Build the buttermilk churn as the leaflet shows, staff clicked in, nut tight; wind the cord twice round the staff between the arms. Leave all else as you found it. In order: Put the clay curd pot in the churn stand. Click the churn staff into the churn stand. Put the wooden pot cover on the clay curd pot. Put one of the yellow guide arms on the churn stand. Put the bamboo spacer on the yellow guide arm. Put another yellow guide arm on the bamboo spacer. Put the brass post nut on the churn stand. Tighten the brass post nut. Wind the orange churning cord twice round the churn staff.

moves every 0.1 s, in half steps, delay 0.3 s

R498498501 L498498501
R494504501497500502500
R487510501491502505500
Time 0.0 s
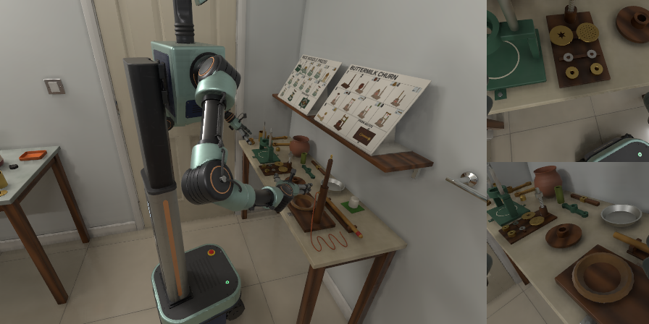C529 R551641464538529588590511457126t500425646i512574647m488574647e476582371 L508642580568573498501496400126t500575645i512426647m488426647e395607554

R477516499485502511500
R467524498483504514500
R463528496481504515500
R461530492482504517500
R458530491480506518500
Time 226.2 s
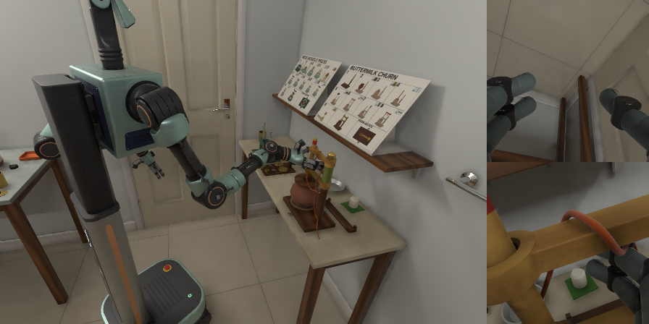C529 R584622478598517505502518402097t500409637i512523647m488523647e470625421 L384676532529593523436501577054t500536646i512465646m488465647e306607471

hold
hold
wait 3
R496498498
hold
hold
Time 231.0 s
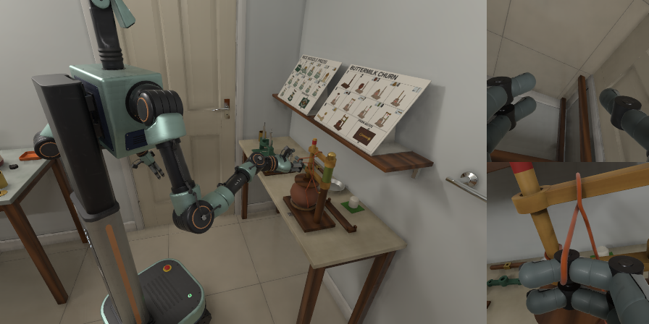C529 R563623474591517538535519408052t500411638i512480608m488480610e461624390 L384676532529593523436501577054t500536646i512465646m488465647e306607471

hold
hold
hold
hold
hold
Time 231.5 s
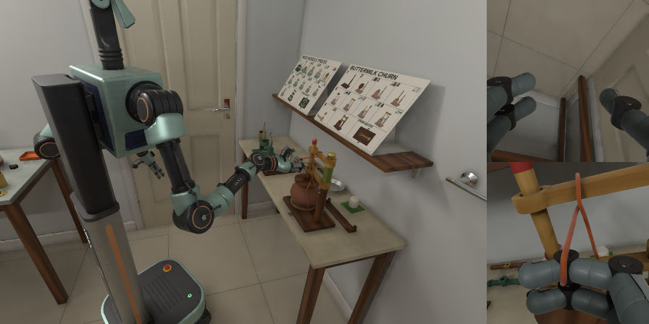C529 R563623474591517538535519408051t500411638i512480607m488480610e461624390 L384676532529593523436501577054t500536646i512465646m488465647e306607471

hold
hold
hold
hold
hold
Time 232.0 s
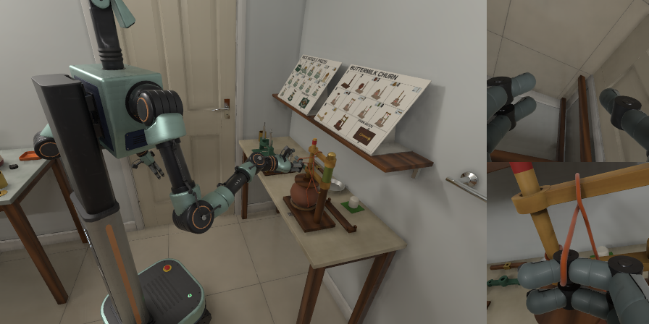C529 R563623474591517538535519408051t500411638i512479607m488480610e461624390 L384676532529593523436501577054t500536646i512465646m488465647e306607471

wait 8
Rt500513507
Rt500506504
Rt500515508
Rt500532511
Rt500532511
Rt500533507
Rt500529503
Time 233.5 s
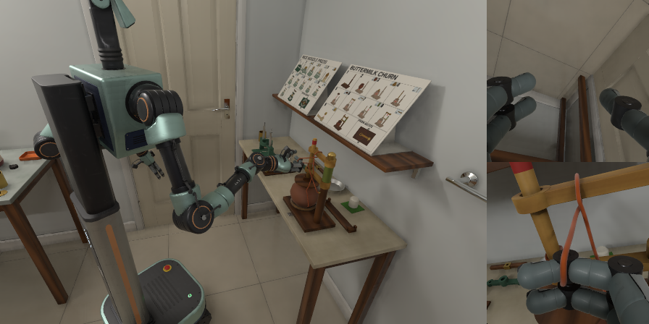C529 R563623474591517538535519408033t500430648i512479607m488480610e461624390 L384676532529593523436501577054t500536646i512465646m488465647e306607471

hold
Rt500514499
Rt500507499
Rt500505499
Rt500504499
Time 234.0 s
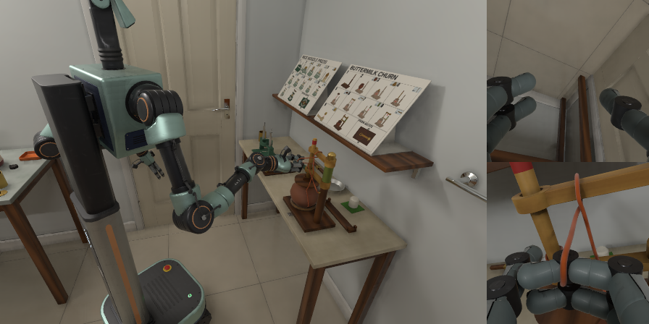C529 R563623474591517538535519408000t500471655i512479607m488480610e461624390 L384676532529593523436501577054t500536646i512465646m488465647e306607471

R497498499t500504499
R493498504496500505500
R484502509488498511500t500503499
R473504517481494522500t500503499
R461510524472492532500t500504498
R450512533469490538500t500504498
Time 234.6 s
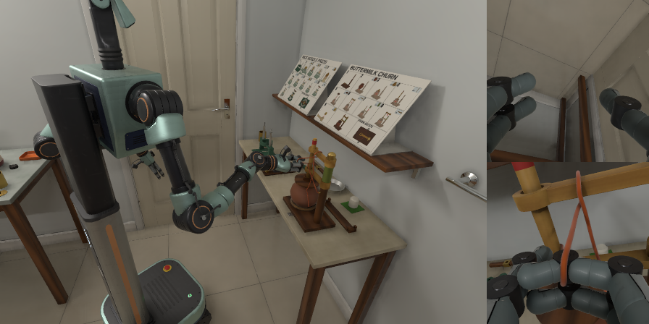C529 R561624474590522538535517408000t500478653i512480607m488480610e461624391 L384676532529593523436501577054t500536646i512465646m488465647e306607471

R443514537470488545500t500504498
R434514537475488546500t500505498
R431514537482490545500t500505498
R427512537491492544500t500505498
R427508534500494541500t500505497
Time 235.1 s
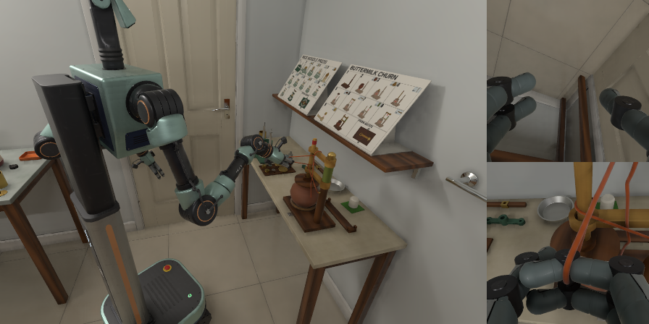C529 R548629483572560535539507408000t500483651i512480608m488480610e462627405 L384676532529593523436501577054t500536646i512465646m488465647e306607471

R427508534511498540500
R428506536516500537500t500505497
R431506541519498530500t500505497
R436506545519498526500t500505497
R443506546517500522500t500505497
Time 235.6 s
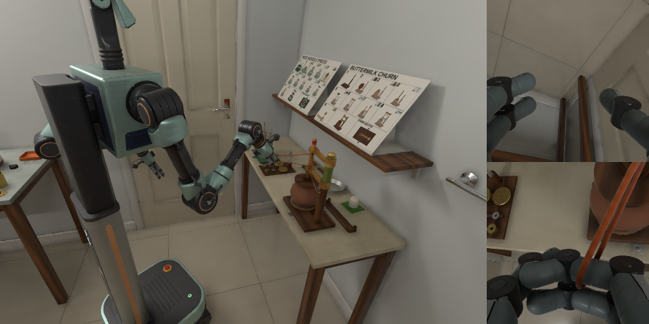C529 R529632493543581540539524411000t500488647i512480608m488480610e460629419 L384676532529593523436501577054t500536646i512465646m488465647e306607471

R449504545513502518500t500505497
R462502535509502511500t500505496
R476498523506500506500t500505496
R489498509t500505496
R497498499501500502500t500506496
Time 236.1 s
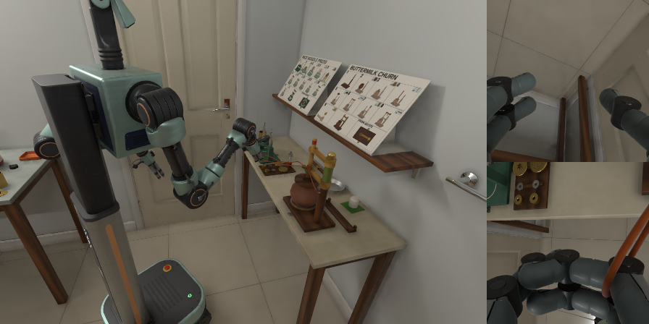C529 R515634505529581551533542415000t500493644i512480607m488480609e450630429 L384676532529593523436501577054t500536646i512465646m488465647e306607471

Rt500506496
Rt500506496
Rt500506495
Rt500506495
R500500500
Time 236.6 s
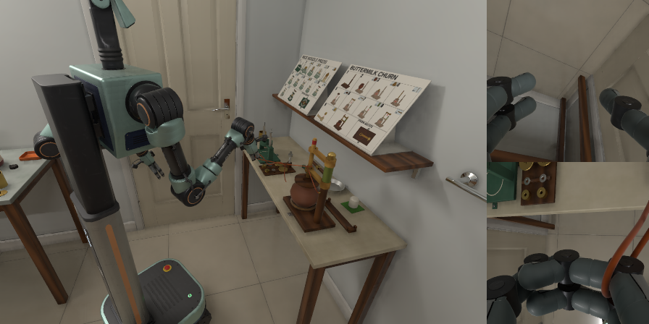C529 R513634506527581552532543416000t500497639i512480607m488480609e449630430 L384676532529593523436501577054t500536646i512465646m488465647e306607471

hold
Rt500504498
hold
Rt500503499
hold
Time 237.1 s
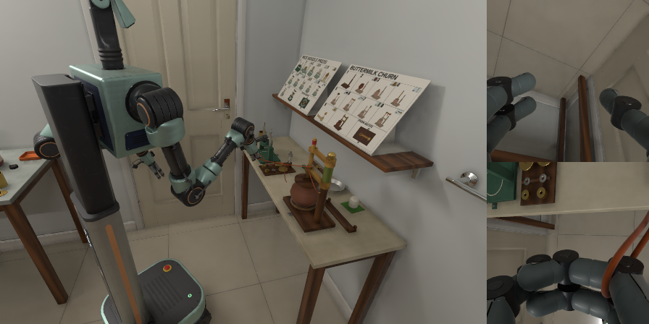C529 R513634506527581552532543416000t500499637i512480606m488480608e449629430 L384676532529593523436501577054t500536646i512465646m488465647e306607471

hold
hold
hold
R505496509502500503500
R512496525502498508500
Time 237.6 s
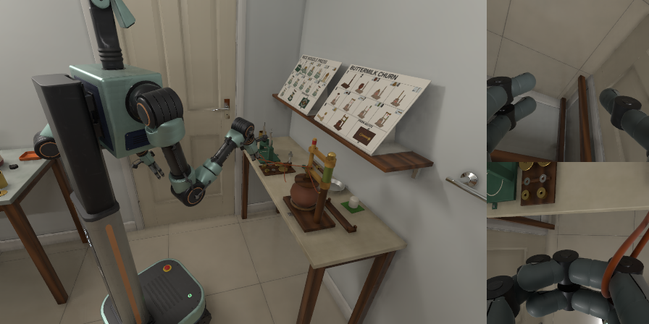C529 R513634506527581552532543416000t500498637i512480606m488480608e449629430 L384676532529593523436501577054t500536646i512465646m488465647e306607471

R523494549505494513500
R535492570506494519500
R543488579505496518500
R549486583504496511500
R552482579
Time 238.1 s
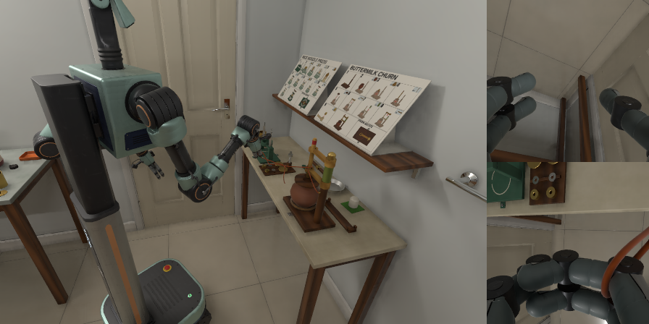C529 R518633516518581555530549418000t500498637i512480606m488480608e459626436 L384676532529593523436501577054t500536646i512465646m488465647e306607471

R557478573500502496500
R563476568495504487500
R568474560494506481500
R575468547491508475500
R582464536487510473500
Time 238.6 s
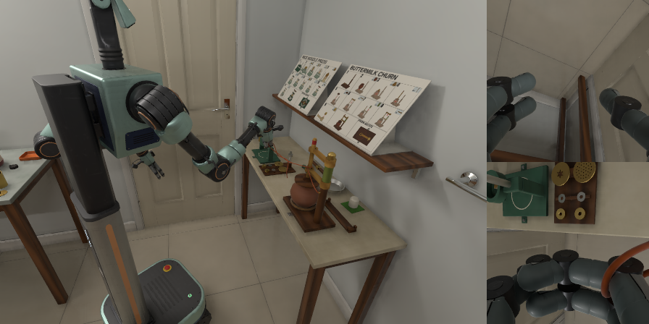C529 R533629537516582555529549418000t500498637i512480606m488480608e472613454 L384676532529593523436501577054t500536646i512465646m488465647e306607471

R585460521488510475500
R586456506490510478500
R584454489494512485500
R583450476499516494500
R575450462503516501500
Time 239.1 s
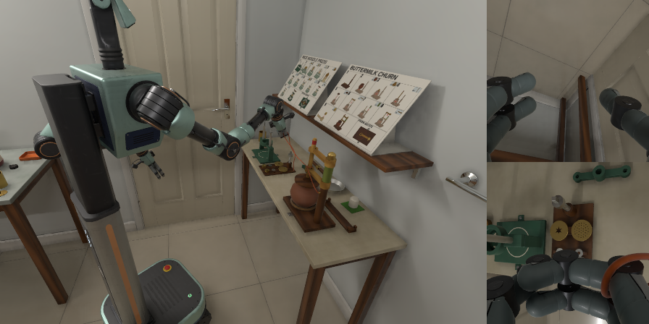C529 R555620546536582545531534411000t500498637i512480606m488480608e482598465 L384676532529593523436501577054t500536646i512465646m488465647e305607471

R570446453506516503500
R564444443507516505500
R553444435506518506500
R545442429504520502500
R536442425501520502500
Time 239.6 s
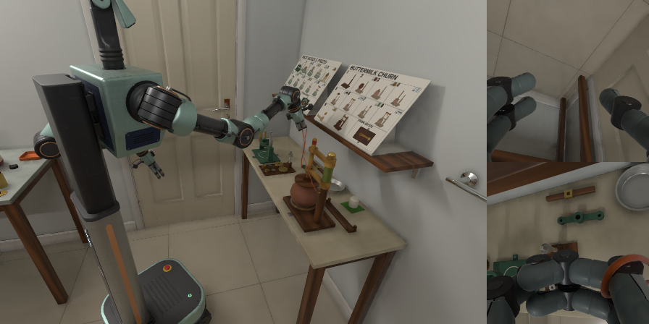C529 R575607536542581541518536409000t500498637i512480606m488480608e495586462 L384676532529593523436501577054t500536646i512465646m488465647e305606471

R528446420498522501500
R523450418497524499500
R521458415496526498500
R519462409496526498500
R517470408494524497500
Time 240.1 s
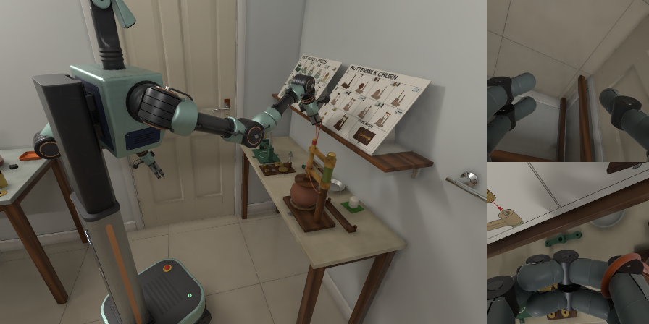C529 R585593516548581533500537407000t500498637i512480606m488480608e502584454 L384676532529593523436501577054t500536646i512465646m488465647e305606471

R515478409489524497500
R516486406484526495500
R513496405480528493500
R510506407478530489500
R505512407478532485500
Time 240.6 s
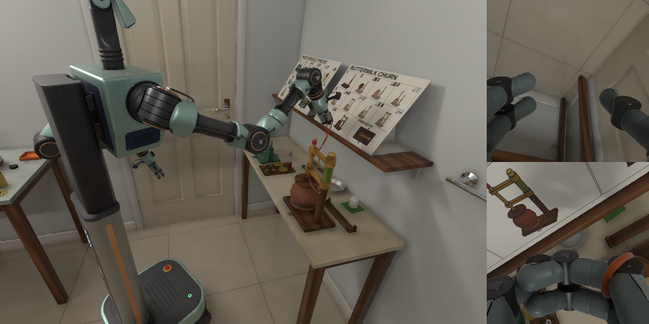C529 R591586491557581514479530407000t500498637i512480606m488480608e506585445 L384676532529593523436501577054t500536646i512465646m488465647e305607471

R492526413480532481500
R473538423484530479500
R447548454488524479500
R426550487491518480500
R410550500490514483500
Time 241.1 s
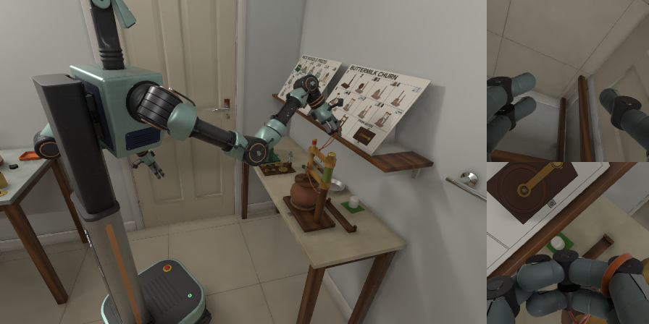C529 R590592467567572483457519412000t500498637i512480606m488480608e502597436 L384676532529593523436501577054t500536646i512465646m488465647e305607471

R408544497488508484500
R417534471485506486500
R429528444485506486500
R456518422487504489500
R477514407489504493500
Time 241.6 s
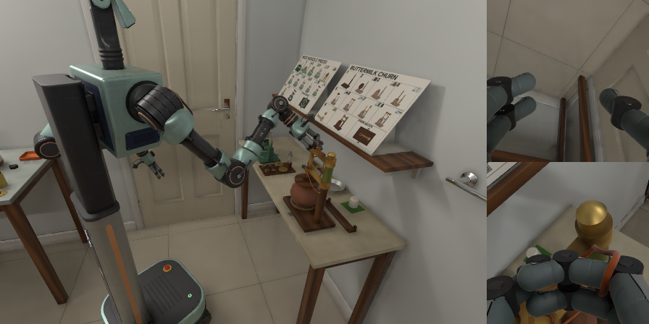C529 R569604462575558469451518415000t500498637i512480606m488480608e482617434 L384676532529593523436501577054t500536646i512465646m488465647e306607471

R499510402488504500500
R518508405489504504500
R532508406486506508500
R540512408483508510500
R547516412481508511500
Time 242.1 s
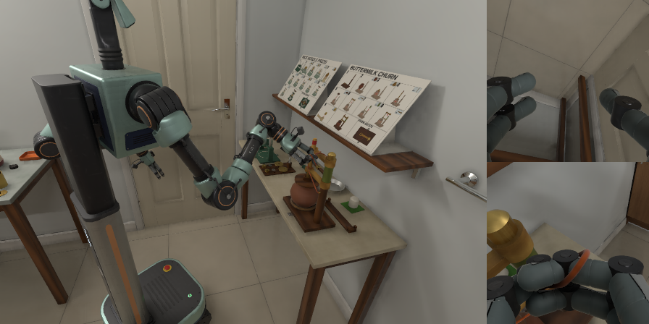C529 R565608440577550460449511415000t500499637i512480606m488479609e481619407 L384676532529593523436501577054t500536646i512465646m488465647e305607471

R551518411482506513500
R555522418485504511500t500504499
R554524428491502508500t500503500
R543520446494500506500t500504499
R528512464496500505500t500505496
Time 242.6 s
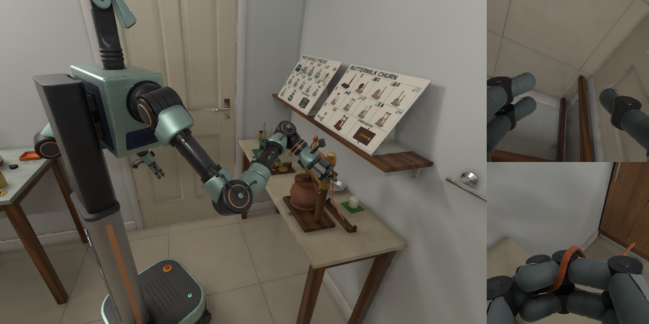C529 R578612418570550448444493418000t500498637i512479606m488477604e490607389 L384676532529593523436501577054t500536646i512465646m488465647e305606471

R514508480
hold
Rt500504497
hold
hold
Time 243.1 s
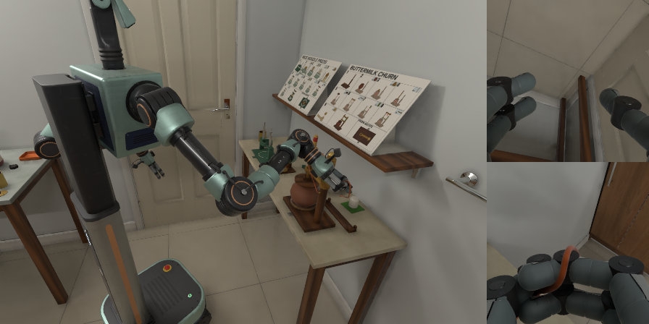C529 R585615411568550446444488418000t500499636i512480606m488476603e492603385 L384676532529593523436501577054t500536646i512465646m488465647e305607471

hold
Rt500503499
hold
hold
Rt500503500
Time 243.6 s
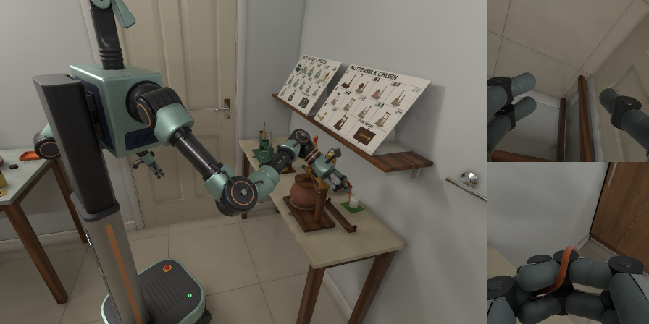C529 R585615411568550447444489418000t500500635i512480606m488476603e492603385 L384676532529593523436501577054t500536646i512465646m488465647e306607471

Rt500502500
hold
Rt500502500
Rt500503499
Rt500504497
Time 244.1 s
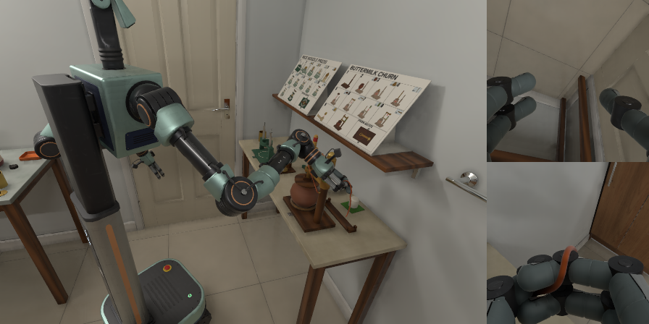C529 R585615411568550447444489418000t500499637i512480606m488476602e492603385 L384676532529593523436501577054t500536646i512465646m488465647e306607471

Rt500505496
R501500493
hold
hold
hold
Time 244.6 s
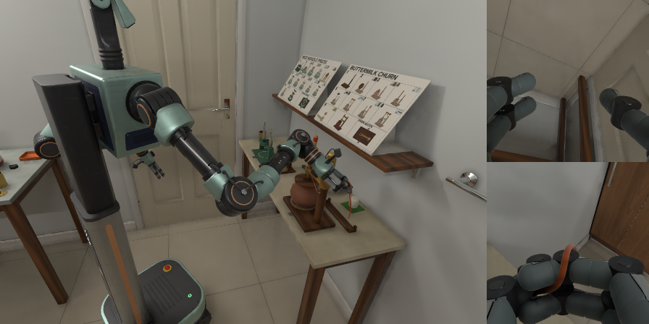C529 R585615411568550447444489418000t500499636i512480606m488476603e492603385 L384676532529593523436501577054t500536646i512465646m488465647e306607471

hold
hold
Rt500503499
hold
hold
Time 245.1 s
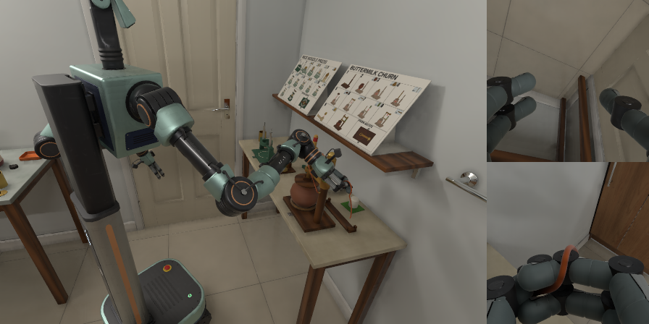C529 R585615411568550447444488418000t500500636i512480606m488476602e492603385 L384676532529593523436501577054t500536646i512465646m488465647e306607471

Rt500502500
hold
Rt500502500
Rt500503499
Rt500504497
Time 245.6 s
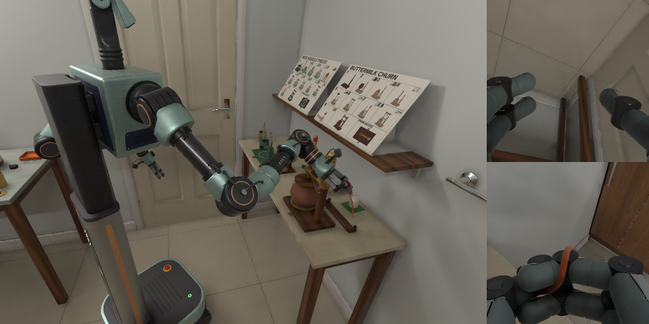C529 R585615411568550446444488418000t500499637i512480606m488476602e493603385 L384676532529593523436501577054t500536646i512465646m488465647e306607471

Rt500505496
hold
hold
hold
R500500496t500455509i500541536m500565543
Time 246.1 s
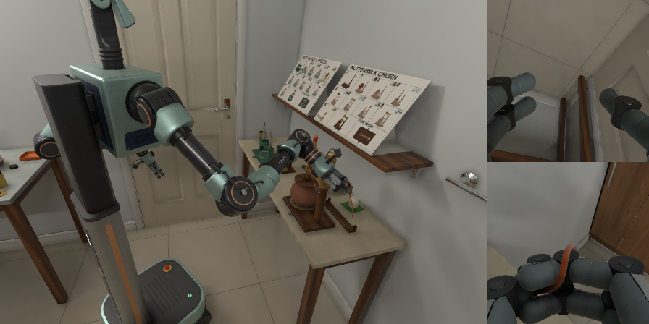C529 R585615411568550446444488418000t500500636i512480606m488477603e492603385 L384676532529593523436501577054t500536646i512465646m488465647e306607471

R499502498t500426504i500568541m500609535
R498504504t500422497i500585532m500619515
R495504512t500458497i500564508m500564495
R493504516t500488501i500533499m500510499
R493508516t500503504i500514497m500487508
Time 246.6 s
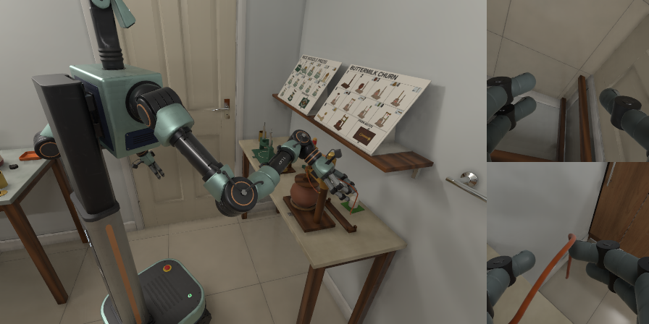C529 R585616411568550446444488418100t500436644i512538648m488568646e492603385 L384675532529593523436501577054t500536646i512465646m488465647e306607471

R492514514t500504503m500487507
R490520510
R490524506t500501501i500501500
R490524506
R490524506
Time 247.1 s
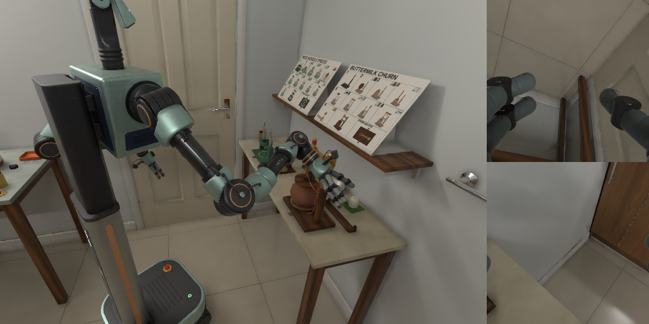C529 R583620414568550446444488418126t500424645i512573646m488575646e490607389 L384676532529593523436501577054t500536646i512465646m488465647e306607471

R490526506
R490524506
R491522508
R491514505
R494508501
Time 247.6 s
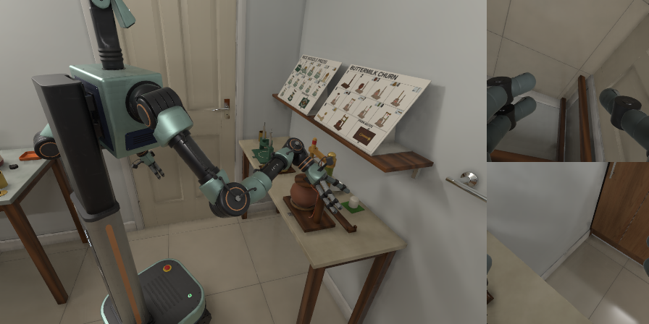C529 R581627416568550446444488418126t500425645i512574647m488574646e487611391 L384676532529593523436501577054t500536646i512465646m488465647e306607471

hold
R498500501
hold
hold
hold
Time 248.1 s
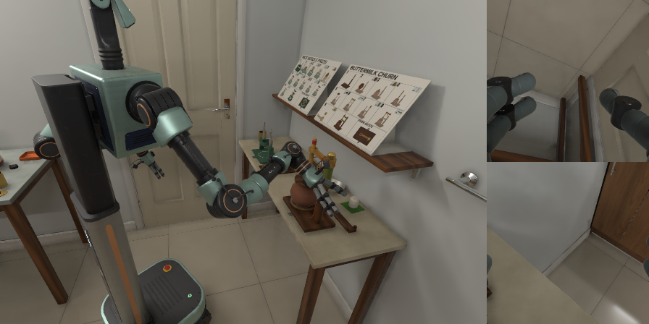C529 R580629417568550446444488418126t500425645i512574647m488574646e485613392 L384676532529593523436501577054t500536646i512465646m488465647e306607471

hold
R497496499
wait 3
R485496506500496496500
R470496512501490493500
R449494524500482488500
R434488537500474484500
R428486555503468480500
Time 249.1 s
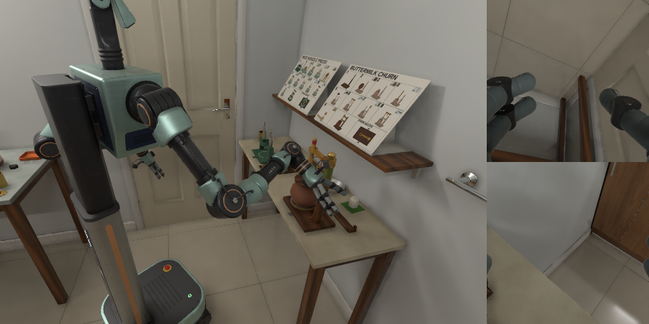C529 R579629418570549448445489417126t500425646i512574647m488574646e483614390 L384676532529593523436501577054t500536646i512465646m488465647e306607471

R431484569504466479500
R443482578506466483500
R459480585507468484500
R471480590509470483500
R479480592509472483500
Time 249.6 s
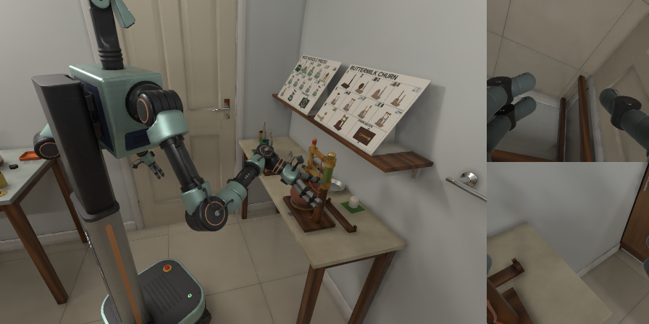C529 R562626432588537470468498405126t500425646i512574647m488574646e466621386 L384675532529593523436501577054t500536646i512465646m488465647e306607471

R481478593507472484500
R484478594507472484500
R484480589507474484500
R485484580507478487500
R487488558504482491500
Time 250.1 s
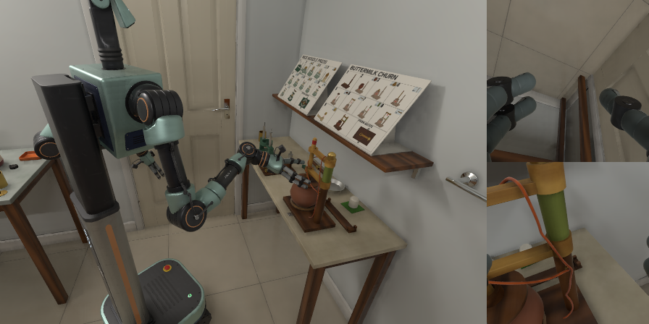C529 R556620457597526497494508400126t500425646i512574647m488574646e450629402 L384676532529593523436501577054t500536646i512465646m488465647e306607471

R491492537503488494500
R495496516
R498498504502496499500
R499500498500498500500
hold
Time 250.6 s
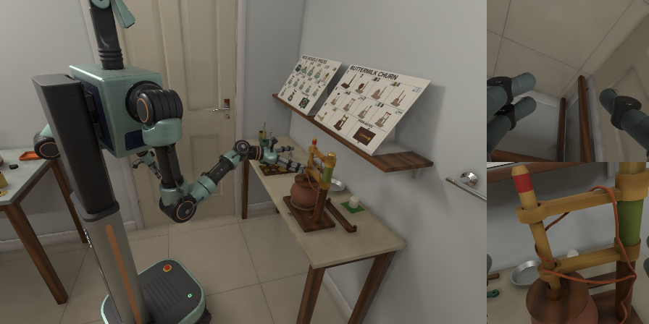C529 R553617473598517512510512401126t500425646i512574647m488574646e443631412 L384676532529593523436501577054t500536646i512465646m488465647e306607471

Rt500492496i500496500m500496500
Rt500488493i500489502m500490502
Ri500474506m500474506
Ri500474505m500474505
Rt500498499i500474503m500474503
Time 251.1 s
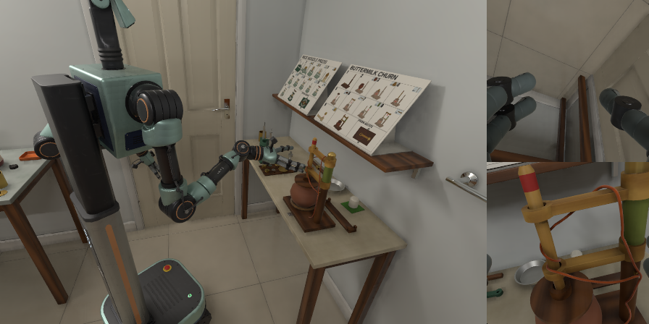C529 R553617473598517513511512401126t500421644i512571647m488572647e444631411 L384676532529593523436501577054t500536646i512465646m488465647e306607471

Ri500480500m500479500
Ri500485498m500484498
Ri500489497m500488497
Ri500492497m500491497
Ri500492497m500492497
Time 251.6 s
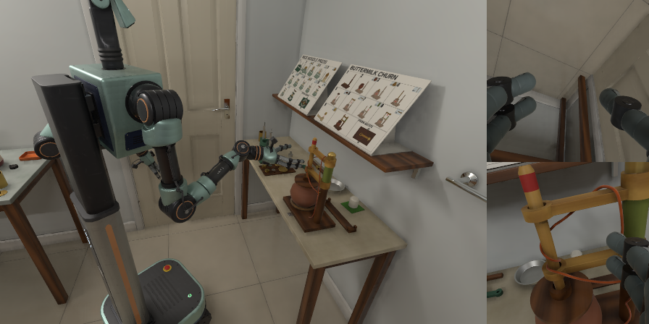C529 R553617473598517513511512401107t500412639i512536652m488536652e444631411 L384676532529593523436501577054t500536646i512465646m488465647e306607471

Rt500499499i500495497
Rt500498499
Ri500499499m500499499
Rt500498499
hold
